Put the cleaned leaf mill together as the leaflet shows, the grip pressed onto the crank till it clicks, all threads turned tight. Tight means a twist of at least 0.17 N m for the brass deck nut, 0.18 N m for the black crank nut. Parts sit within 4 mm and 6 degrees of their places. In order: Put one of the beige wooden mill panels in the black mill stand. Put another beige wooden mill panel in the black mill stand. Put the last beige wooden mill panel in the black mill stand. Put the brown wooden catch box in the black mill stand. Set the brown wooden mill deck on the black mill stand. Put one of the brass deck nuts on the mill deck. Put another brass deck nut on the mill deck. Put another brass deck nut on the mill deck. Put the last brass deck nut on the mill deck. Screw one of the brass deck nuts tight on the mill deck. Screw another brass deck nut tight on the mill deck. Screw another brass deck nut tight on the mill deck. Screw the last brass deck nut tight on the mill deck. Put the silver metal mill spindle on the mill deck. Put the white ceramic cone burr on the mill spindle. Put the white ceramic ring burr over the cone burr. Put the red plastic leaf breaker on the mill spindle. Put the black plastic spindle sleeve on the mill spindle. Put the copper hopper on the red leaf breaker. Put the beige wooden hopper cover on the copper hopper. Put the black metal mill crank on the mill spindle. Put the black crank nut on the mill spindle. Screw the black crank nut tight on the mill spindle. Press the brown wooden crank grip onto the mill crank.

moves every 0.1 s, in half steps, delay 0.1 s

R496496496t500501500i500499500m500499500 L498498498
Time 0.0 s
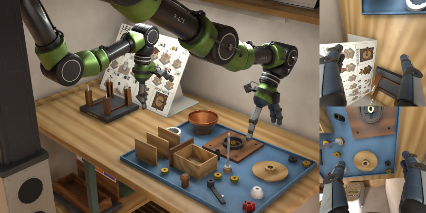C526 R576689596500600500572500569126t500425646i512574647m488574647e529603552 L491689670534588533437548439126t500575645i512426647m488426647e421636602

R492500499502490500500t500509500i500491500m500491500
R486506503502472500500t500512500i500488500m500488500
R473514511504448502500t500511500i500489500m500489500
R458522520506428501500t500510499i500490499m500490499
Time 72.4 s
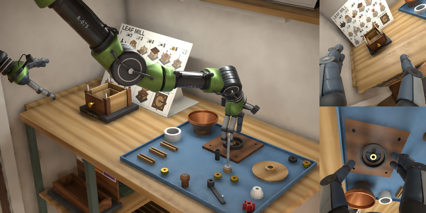C526 R556708619500600500451500413082t500449646i512549647m488548647e471624574 L396668657569546556529554421126t500575645i512426647m488426647e283612593

R498516498
R498520498
R498524498
R498520498t500504500i500496500m500496500
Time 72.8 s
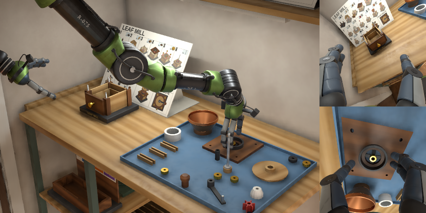C526 R556711618500600500451500413082t500449646i512549647m488548647e473623575 L396668657569546556529554421126t500575645i512426647m488426647e283612593

R498514500t500505500m500495500
R498506500t500505500i500496500m500495500
Rt500505500i500495500m500495500
Rt500505500m500495500
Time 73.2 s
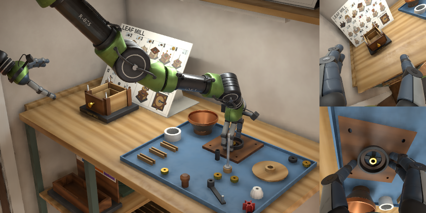C526 R557713618500600500451500413072t500455646i512545647m488543647e474622575 L396668657569546556529554421126t500575645i512426647m488426647e283612593

Rt500505500i500495500m500495500
Rt500505500i500495500m500499500
Rt500499500i500495500m500501500
Rt500499500i500495500
Rt500507500m500494500
Rt500520496i500486498m500484498
Rt500531492i500477496m500476496
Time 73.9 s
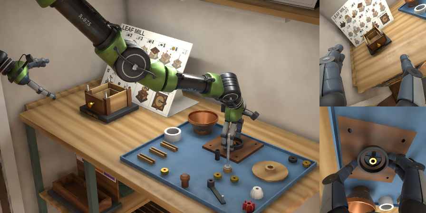C526 R557713619500600500451500413065t500459646i512541647m488541647e474622575 L396668657569546556529554421126t500575645i512426647m488426647e283612593

Rt500533491i500474495m500474495
Rt500533490i500473494m500473494
Rt500532491
hold
hold
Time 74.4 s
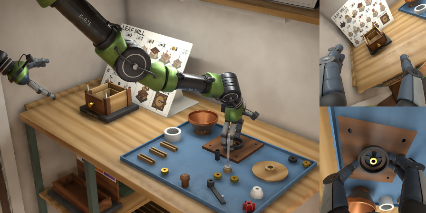C526 R557713619500600499451499413063t500461645i512540646m488541646e474622576 L396668657569546556529554421126t500575645i512426647m488426647e283612593

R498476498502498500500
R500452500
R502416502504494496500
R505384508503490494500
R502360522505482489500
